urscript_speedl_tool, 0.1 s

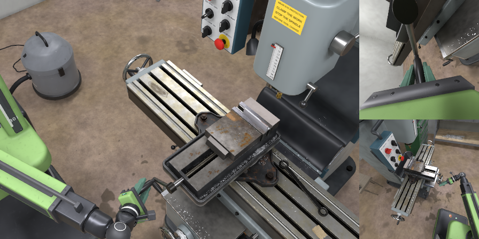R -113 1170 591, 22 46 86, 43 75 -51, 25. Camera 2047, 1 80 60, 100 -1 0

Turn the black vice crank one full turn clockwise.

speedl(in_tool([0.029, -0.123, -0.018, 0.43, 0.30, 0.52]), a=5)
rq_move(208)
